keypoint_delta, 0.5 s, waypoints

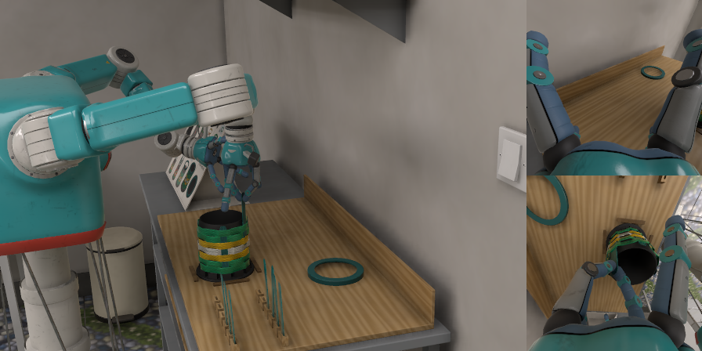R -65 477 1435, 0 100 1, -91 -1 42, 0, tips 0 -6 123, 82 0 119, 0 5 123, -79 0 120. L -82 480 1749, 89 14 -43, -22 -70 -68, 126, tips 0 94 109, 92 0 111, 0 -94 110, -95 0 109. Base. Camera 1492, -1 29 96, 100 4 0

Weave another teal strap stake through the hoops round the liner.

R503538499500500500492499504t500506497i500500500m500491495r500500500 L500500500t500499500i502500499m500500500r501500500 B500500500
